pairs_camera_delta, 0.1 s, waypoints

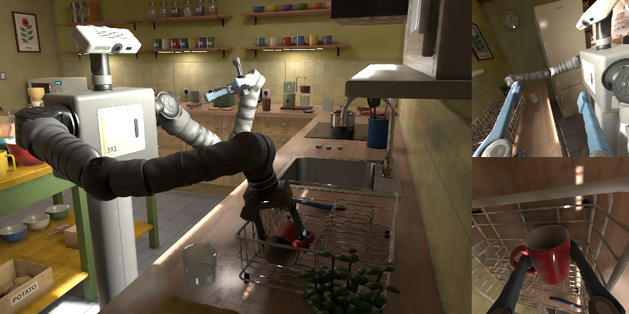R 117 207 904, 33 87 36, -90 17 41, 75. L -48 -237 1379, -48 29 -83, -78 29 55, 124. Camera 492, -1 -97 -25

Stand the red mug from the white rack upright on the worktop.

R: position x=+0 y=-32 z=-8 rotation rx=+0.7 ry=-0.1 rz=-0.7 grip=-10 | L: position x=+0 y=+0 z=+0
